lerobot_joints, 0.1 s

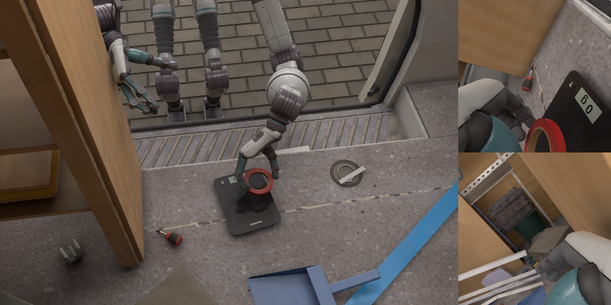R joints 72 28 -11 136 39 -84 98, 701 -89 1045, 37 86 -36, 91 -42 -7, 119, tips 21 -14 152, 30 130 154, 6 130 155. L joints 57 20 -9 108 45 -74 -68, 801 171 675, 57 9 -82, -22 97 -5, 84, tips 20 -6 153, 30 -116 155, 6 -105 154. Torso joints 261. Camera 1550 -25 1965, -55 7 -83, 13 99 0
{"right_j1.pos": 72.0, "right_j2.pos": 27.8, "right_j3.pos": -10.9, "right_j4.pos": 136.3, "right_j5.pos": 39.0, "right_j6.pos": -84.3, "right_j7.pos": 97.5, "right_grip.pos": 100, "right_thumb_x.pos": 21.3, "right_thumb_y.pos": -13.5, "right_thumb_z.pos": 151.9, "right_index_x.pos": 30.0, "right_index_y.pos": 129.5, "right_index_z.pos": 153.6, "right_middle_x.pos": 5.7, "right_middle_y.pos": 130.2, "right_middle_z.pos": 154.5, "left_j1.pos": 56.6, "left_j2.pos": 19.8, "left_j3.pos": -9.3, "left_j4.pos": 107.8, "left_j5.pos": 45.3, "left_j6.pos": -74.2, "left_j7.pos": -68.3, "left_grip.pos": 71, "left_thumb_x.pos": 19.8, "left_thumb_y.pos": -6.0, "left_thumb_z.pos": 153.4, "left_index_x.pos": 30.1, "left_index_y.pos": -115.8, "left_index_z.pos": 154.6, "left_middle_x.pos": 6.0, "left_middle_y.pos": -105.4, "left_middle_z.pos": 154.5, "t1.pos": 260.6}

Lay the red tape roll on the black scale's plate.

{"right_j1.pos": 72.0, "right_j2.pos": 27.8, "right_j3.pos": -10.9, "right_j4.pos": 136.3, "right_j5.pos": 39.0, "right_j6.pos": -84.3, "right_j7.pos": 97.5, "right_grip.pos": 100, "right_thumb_x.pos": 21.2, "right_thumb_y.pos": -13.5, "right_thumb_z.pos": 151.9, "right_index_x.pos": 30.0, "right_index_y.pos": 129.5, "right_index_z.pos": 153.6, "right_middle_x.pos": 5.7, "right_middle_y.pos": 130.2, "right_middle_z.pos": 154.5, "left_j1.pos": 57.0, "left_j2.pos": 19.4, "left_j3.pos": -9.7, "left_j4.pos": 107.4, "left_j5.pos": 45.5, "left_j6.pos": -74.1, "left_j7.pos": -68.7, "left_grip.pos": 58, "left_thumb_x.pos": 21.9, "left_thumb_y.pos": -20.5, "left_thumb_z.pos": 154.0, "left_index_x.pos": 30.0, "left_index_y.pos": -103.4, "left_index_z.pos": 155.6, "left_middle_x.pos": 6.0, "left_middle_y.pos": -105.6, "left_middle_z.pos": 154.4, "t1.pos": 260.4}
